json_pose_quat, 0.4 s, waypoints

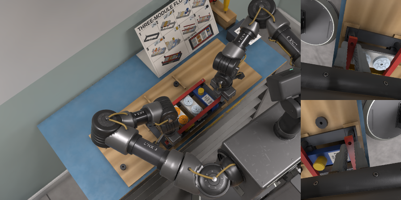R 383 -87 93, 0 0 -100, -100 -8 0, 16. L 359 222 91, 0 0 -100, 100 8 0, 15. Base. Camera -57 468 1499, 40 -18 -90, -57 -82 -9
{"right": {"position": [0.383, -0.087, 0.093], "rotation": [0.001, 0.733, -0.680, 0.002], "gripper": 0.016}, "left": {"position": [0.359, 0.222, 0.091], "rotation": [0.000, 0.678, 0.735, 0.000], "gripper": 0.015}, "base": [0.000, 0.000, 0.000]}

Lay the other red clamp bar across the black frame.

{"right": {"position": [0.382, -0.087, 0.071], "rotation": [0.001, 0.734, -0.679, 0.000], "gripper": 0.000}, "left": {"position": [0.358, 0.223, 0.070], "rotation": [-0.002, 0.678, 0.735, 0.001], "gripper": 0.000}}
